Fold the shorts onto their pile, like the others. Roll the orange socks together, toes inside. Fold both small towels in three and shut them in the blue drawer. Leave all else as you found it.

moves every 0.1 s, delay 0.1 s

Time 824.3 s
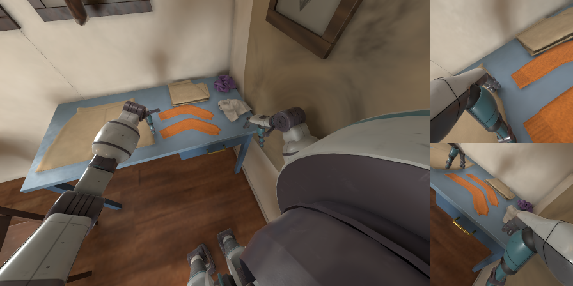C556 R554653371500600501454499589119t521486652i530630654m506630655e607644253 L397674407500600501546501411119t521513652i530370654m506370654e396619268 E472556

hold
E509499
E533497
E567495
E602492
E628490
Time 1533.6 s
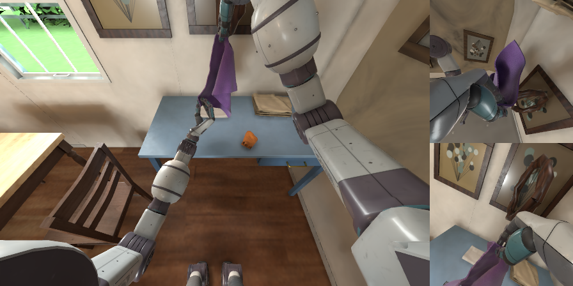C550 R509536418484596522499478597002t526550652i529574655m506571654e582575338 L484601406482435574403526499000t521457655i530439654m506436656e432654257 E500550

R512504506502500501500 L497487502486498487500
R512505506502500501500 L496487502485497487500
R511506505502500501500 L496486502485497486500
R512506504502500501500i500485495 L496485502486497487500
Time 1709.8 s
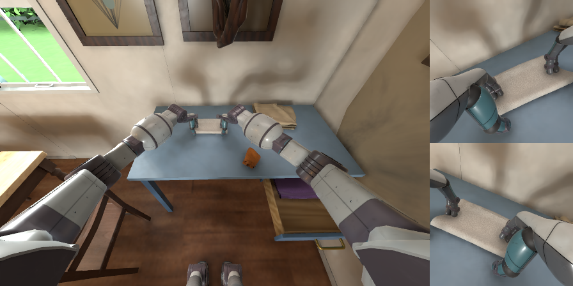C550 R514674431479598494501506600062t521517653i530599654m506601655e594611315 L466675432520598494499494400062t521483653i530401655m506401654e398611309 E500550

R501501481t500500501m500498500 L500501481
R501501481 L501500481
R500501481 L500500481m499500500
R500501481 L499501481
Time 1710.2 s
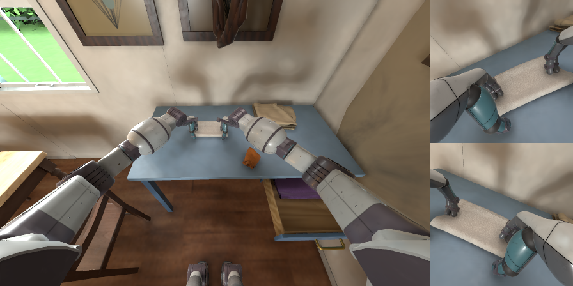C550 R515674424479598494501506600062t521517653i530599654m506599655e598613311 L467674424520598494500494400062t521483653i530401655m506401654e394613305 E500550

R500502481 L500501482
R501501483 L500501484m500501500
R500501485 L501501486
R500502487 L500501488
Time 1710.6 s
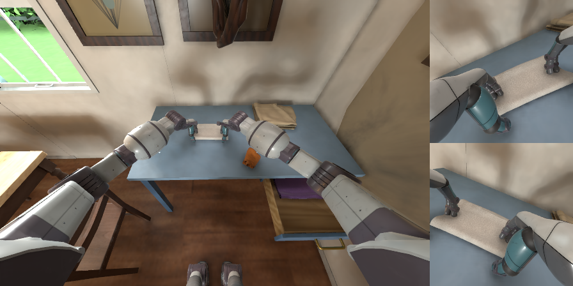C550 R515674417479598494501506600062t521517654i530599654m506599655e602615307 L467674417520598493500493400062t521483653i530401655m505400654e390614300 E500550

R500502491 L500502491
L500502495
R500501499
hold
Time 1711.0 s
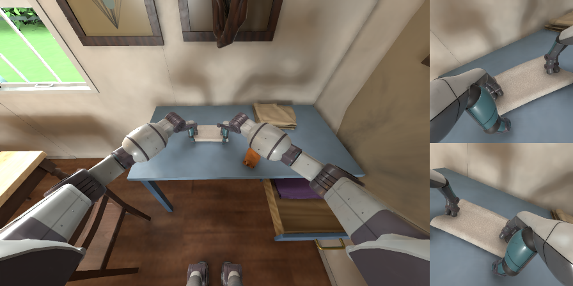C550 R515674414479598494501506600062t521517654i530599654m506599655e604616305 L467674414521598493499493400062t521483653i530401655m505401654e388615298 E500550

hold
Lm501501501
Le494490505
Le488480510
Rm500499499 Le486474513
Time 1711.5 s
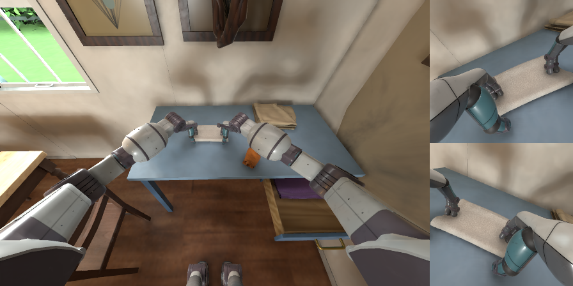C550 R515674414479598494501507600062t521517654i530599654m506599655e604616305 L467675414521598493499493400062t521483653i530401655m506401655e387614298 E500550

Le487474513
Le488473513
Lm500499500e490473513
L499500501e492474513
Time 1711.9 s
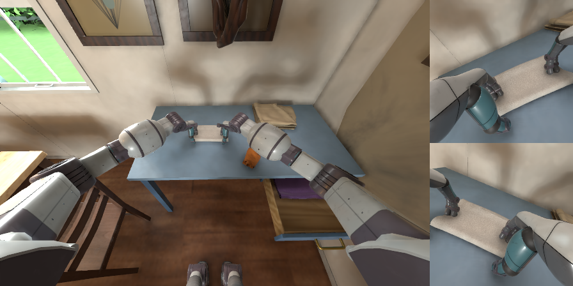C550 R515674414479598494501507600062t521517654i530599654m506599654e604616305 L467675414520598493499493400062t521483653i530401655m506402655e382604303 E500550

Rm500500501 Le494480510
Lm499499500
hold
Lm499498500
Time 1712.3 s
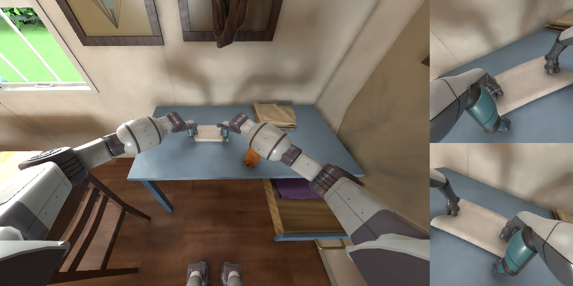C550 R515674414479598494501507600062t521517654i530599654m506599654e604616305 L467675414521598493499493400062t521483653i530401655m506402655e379596307 E500550

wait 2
R500501498 L500501498
R500501494 L500502494
R500502490 L500502490
R500502487 L500501487
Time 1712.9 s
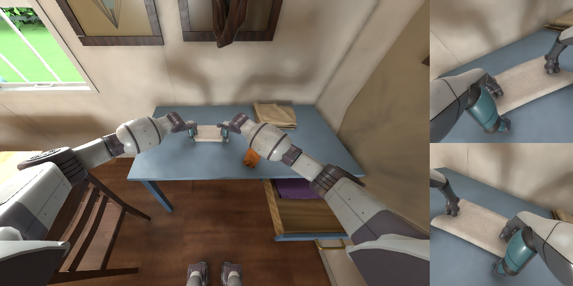C550 R515674413479598494501507600062t521517654i530599654m506599654e605616304 L467675413521598493499493400063t521483653i530401655m506400654e379596307 E500550

R500501485 L501501485
R501501484499500500500 L501502483m500501500
R501501483 L501501483
R501501482 L501501482
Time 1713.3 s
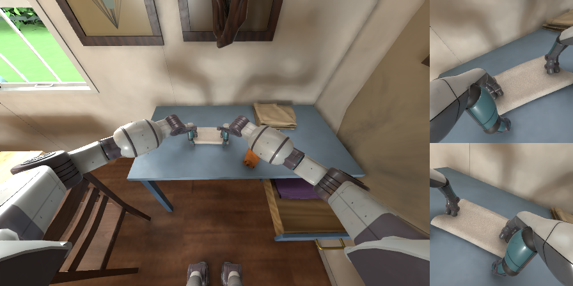C550 R515674407479598494501507600062t521517654i530599654m506599654e608617301 L467675408521598493499493400063t521483653i530401655m506399654e376597304 E500550

R500501481 L502501480m500502500
R501501480 L501502479
R501501479 L501501479
R501501478 L501501478
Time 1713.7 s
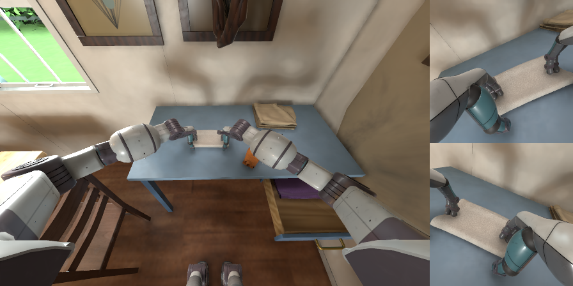C550 R515674400479598494501507600062t521517654i530599654m506599654e611619297 L467675400521598493499493400062t521483653i530401655m506400654e373597299 E500550

R500500478 L502501477
R501501478 L501501477
R501501477 L501500477
R501500477 L501501475
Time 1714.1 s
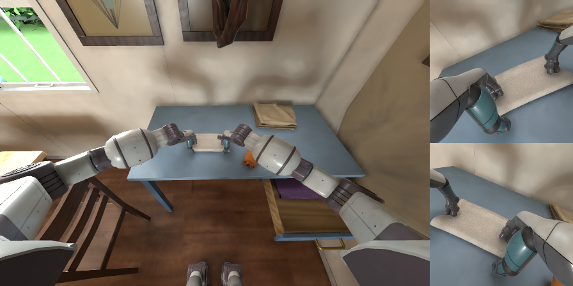C550 R515674391479598494501507600062t521517654i530599654m506599655e615620292 L467674392520598493499493400062t521483653i530401655m506400654e369598295 E500550

R501500476 L501501475
R501501476 L501501476
R500501476 L501500476
R500501476 L501500476m501501500
